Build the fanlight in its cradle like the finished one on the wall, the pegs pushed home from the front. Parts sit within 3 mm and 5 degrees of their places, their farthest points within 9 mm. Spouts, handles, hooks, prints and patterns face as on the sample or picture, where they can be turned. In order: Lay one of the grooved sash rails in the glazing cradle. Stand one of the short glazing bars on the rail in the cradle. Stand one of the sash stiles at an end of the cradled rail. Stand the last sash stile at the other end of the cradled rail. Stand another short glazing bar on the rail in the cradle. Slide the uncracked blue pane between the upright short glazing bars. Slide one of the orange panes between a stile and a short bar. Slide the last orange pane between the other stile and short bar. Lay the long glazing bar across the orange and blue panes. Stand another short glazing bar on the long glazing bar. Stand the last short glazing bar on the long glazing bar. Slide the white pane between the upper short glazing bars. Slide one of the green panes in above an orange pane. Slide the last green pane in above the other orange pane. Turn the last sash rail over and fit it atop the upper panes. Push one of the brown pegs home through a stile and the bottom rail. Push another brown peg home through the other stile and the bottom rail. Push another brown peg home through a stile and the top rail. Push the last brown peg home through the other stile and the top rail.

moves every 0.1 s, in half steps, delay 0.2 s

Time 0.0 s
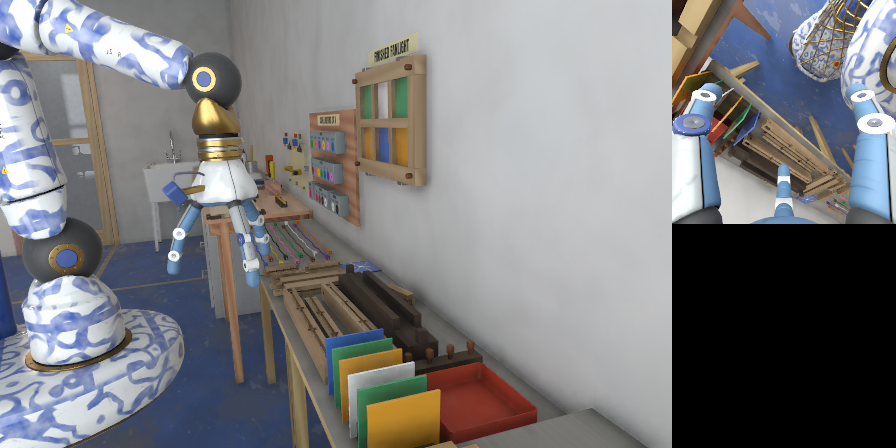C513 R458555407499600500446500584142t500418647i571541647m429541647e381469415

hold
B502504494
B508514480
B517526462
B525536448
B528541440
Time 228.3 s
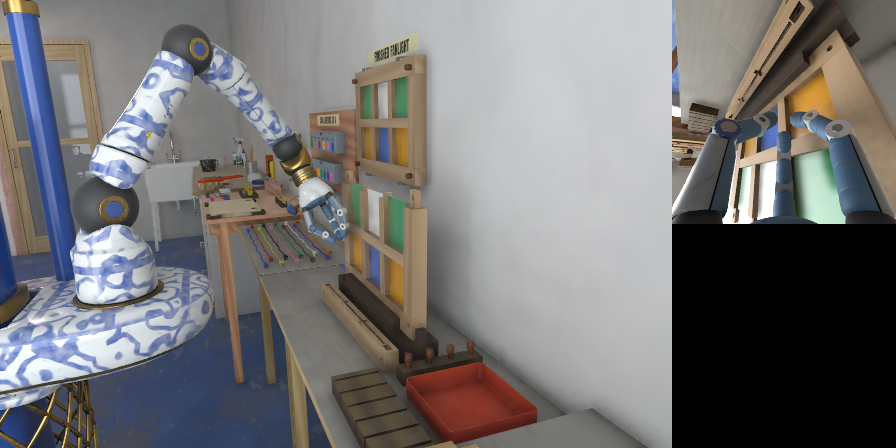C513 R497577518545584471584470544018t500483647i515509646m485509646e429471488

R494582521500498494500
R494558515
R497534509
hold
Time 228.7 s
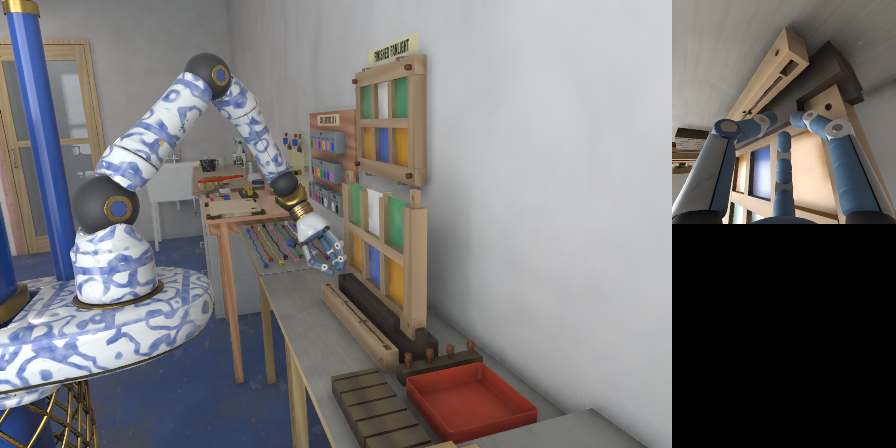C513 R495598523550582471582466546018t500483647i515509646m485509646e433482502

hold
hold
hold
Rt500484499i504502500m497502500
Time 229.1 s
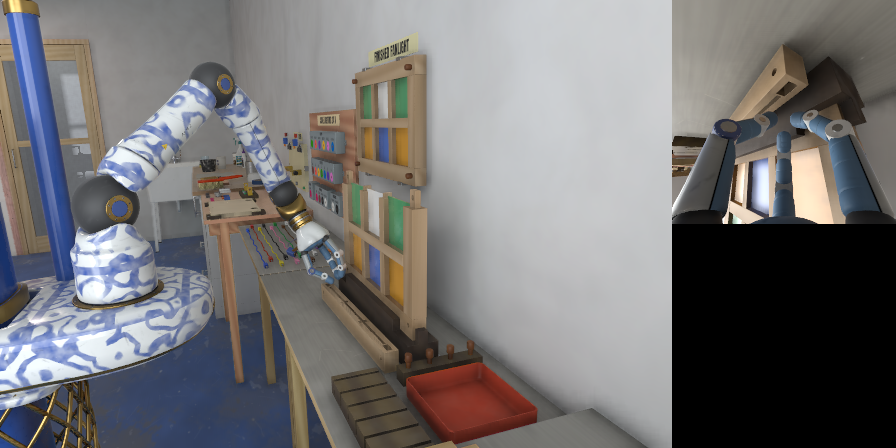C513 R495603524550582472582465546018t500483647i515509646m485509646e434485505

Rt500484500
Rt500483500
Rt500485500
hold
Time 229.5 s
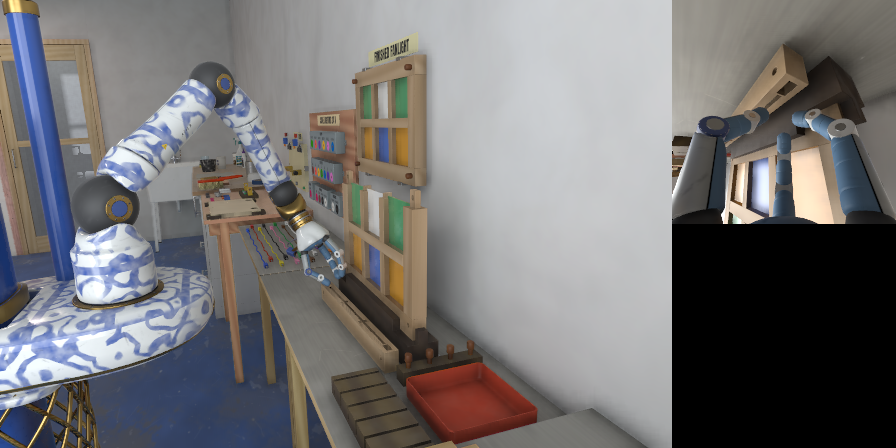C513 R495602524550582472582465546033t500467647i518510646m483510646e434485504

hold
hold
hold
hold
R500516500
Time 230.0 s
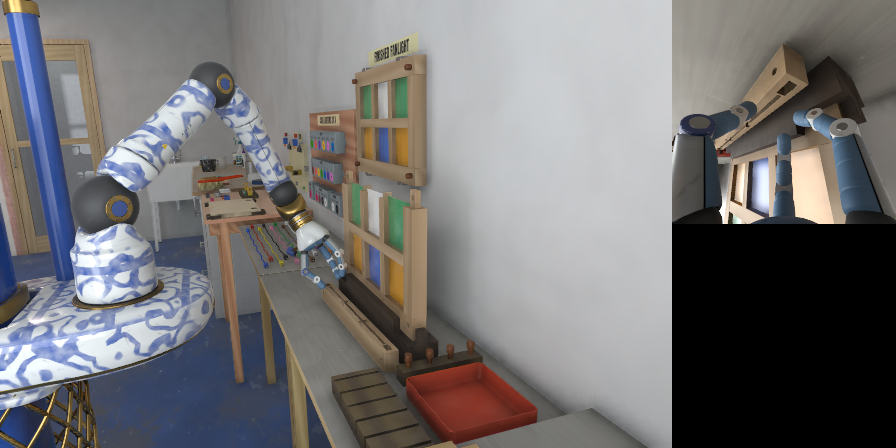C513 R495602524550582472582465546041t500457647i518511646m482511646e434485504

R500532500
R500538500
R499534502
R498522499499502504500
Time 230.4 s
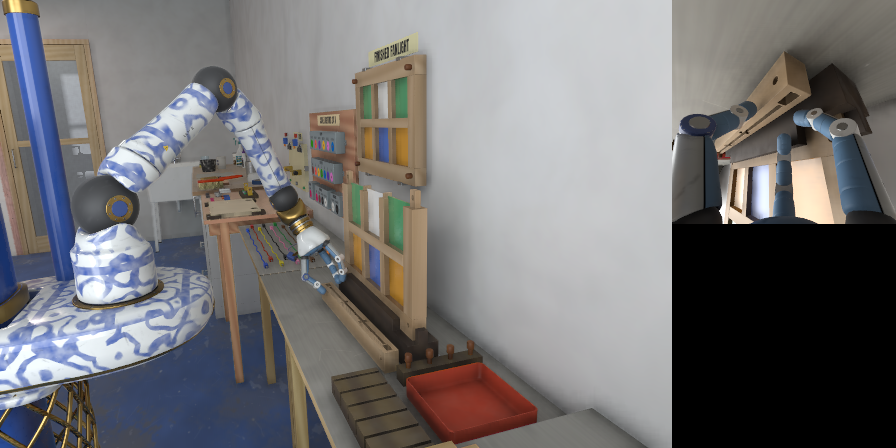C513 R495607524550582471582465546041t500457647i518511646m482511646e435487506

R498510499499504508500
R498504499498504510500
R497502501497504509500
R497502501497506509500
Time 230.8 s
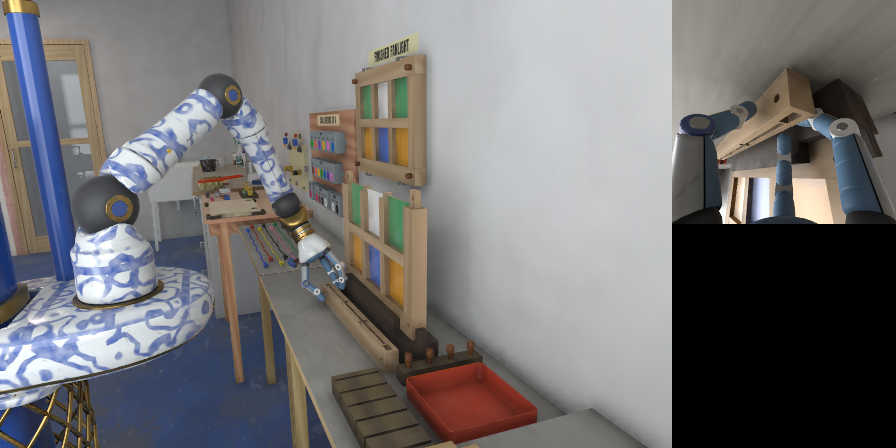C513 R495611524546583470584470545041t500457647i518511646m482511646e438491507

R498504499498506510500
R499504497498504510500i500498500
R497504501497504509500i500497500
R496504499497506509500i500495500m500499500
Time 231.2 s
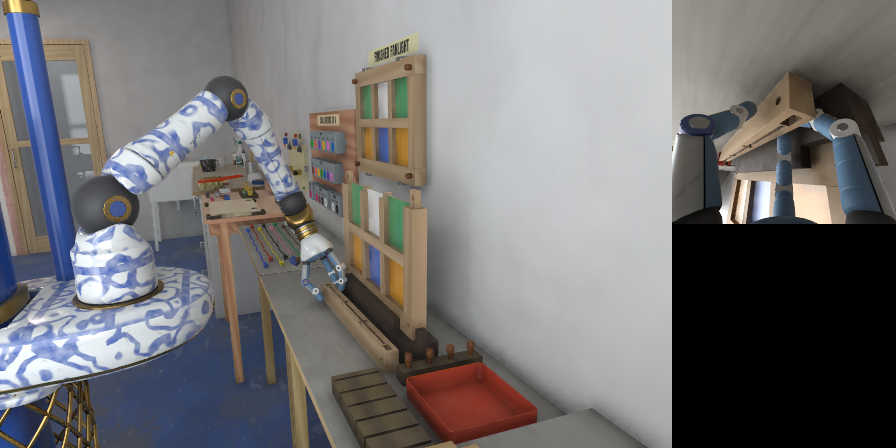C513 R494612524540585466587476542041t500457647i518512647m482511646e440492506

R496506499497506509500i501494500
R496506499497504509500i502494500m500497500
R496506499497504509500i503494500m501497500
R498504499498504510500m500499500
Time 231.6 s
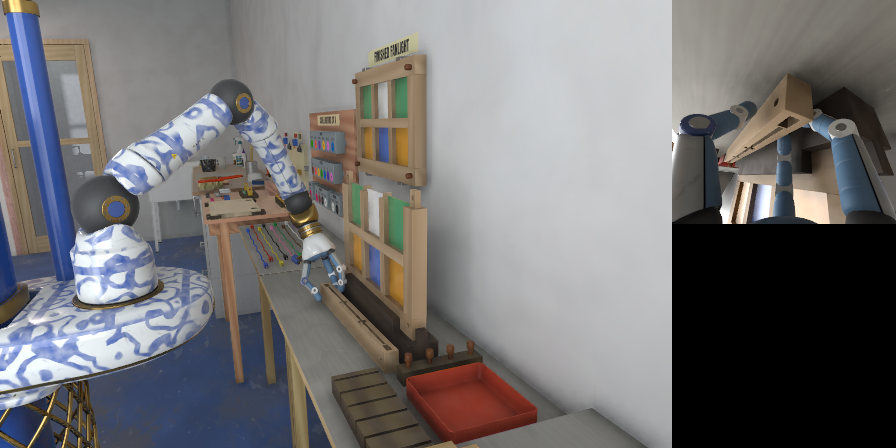C513 R493613524532587462591484539040t500457647i518509647m482510647e444495505

R498504499498506510500i503499501m501500500
R496504499497506509500i502503501m500501500
R496504499497504509500i502505501
R498504499497504509500i500506500m500501500
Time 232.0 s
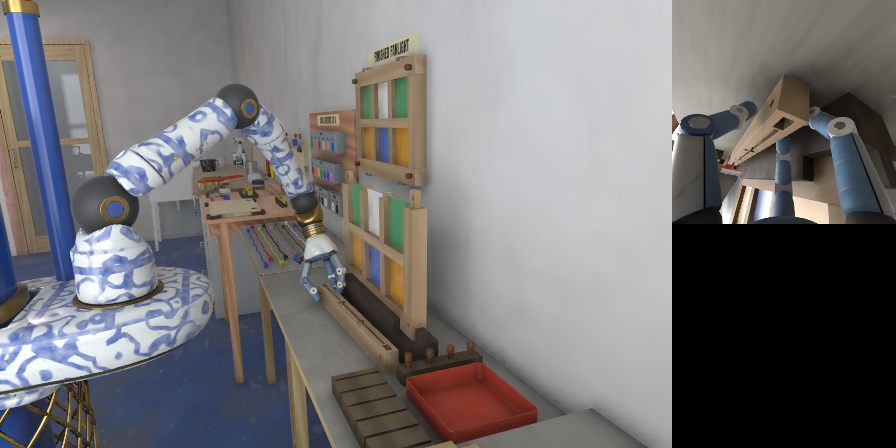C513 R493614524524588460593491536041t500457647i519509647m482510647e447497504

R498504499497506509500i499505499
R498504499497506509500i499501499m501499499
R498504499497504507500i499497500m501497499
Rm501495499
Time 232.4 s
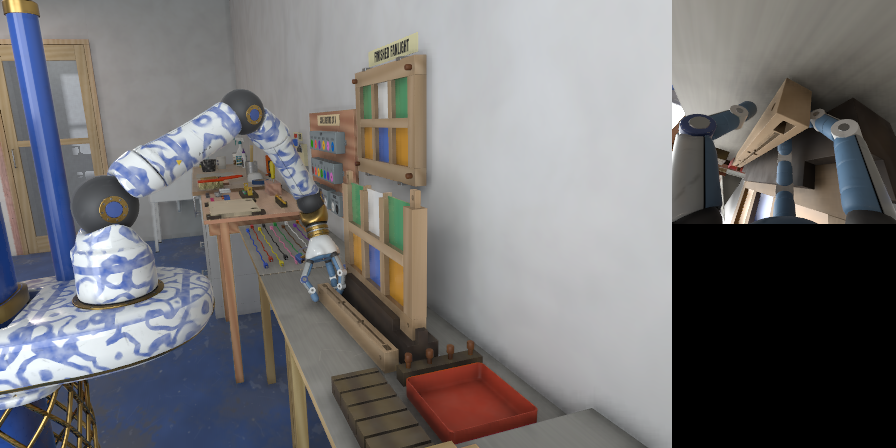C513 R492614524517588457594497533043t500457647i519514647m482512647e449500504

Rm501493499
Rm502492499
Rm502493499
Rm502495499
